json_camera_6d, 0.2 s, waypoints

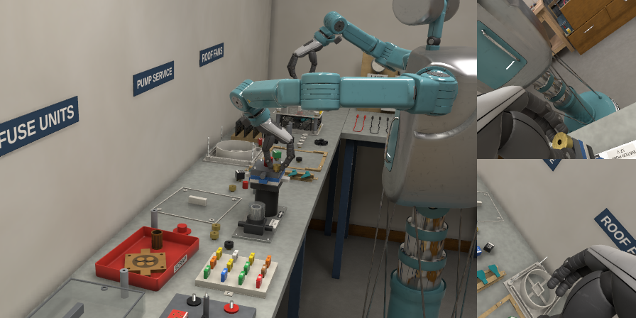R 235 -304 2048, -4 95 32, -100 -4 -2, 36, tips 14 21 124, 24 72 125, 6 73 125. L 109 18 1600, -8 94 34, -100 -6 -7, 17, tips 16 -31 124, 23 -63 125, 6 -63 125. Base. Camera 699, 4 -95 -32
{"right": {"position": [0.235, -0.304, 2.048], "rotation": [0.002, 0.322, -0.947, -0.999, -0.040, -0.015], "gripper": 0.036, "thumb": [0.014, 0.021, 0.124], "index": [0.024, 0.072, 0.125], "middle": [0.006, 0.073, 0.125]}, "left": {"position": [0.109, 0.018, 1.600], "rotation": [0.046, 0.344, -0.938, -0.996, -0.057, -0.070], "gripper": 0.017, "thumb": [0.016, -0.031, 0.124], "index": [0.023, -0.063, 0.125], "middle": [0.006, -0.063, 0.125]}, "base": [0.000, 0.000, 0.000]}

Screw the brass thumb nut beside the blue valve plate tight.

{"right": {"position": [0.235, -0.304, 2.048], "rotation": [0.002, 0.321, -0.947, -0.999, -0.040, -0.015], "gripper": 0.036, "thumb": [0.015, 0.021, 0.124], "index": [0.024, 0.073, 0.125], "middle": [0.006, 0.073, 0.125]}, "left": {"position": [0.108, 0.017, 1.600], "rotation": [-0.379, 0.283, -0.881, -0.922, -0.197, 0.334], "gripper": 0.002, "thumb": [0.015, -0.040, 0.122], "index": [0.022, -0.058, 0.123], "middle": [0.006, -0.059, 0.124]}, "base": [0.000, 0.000, 0.000]}
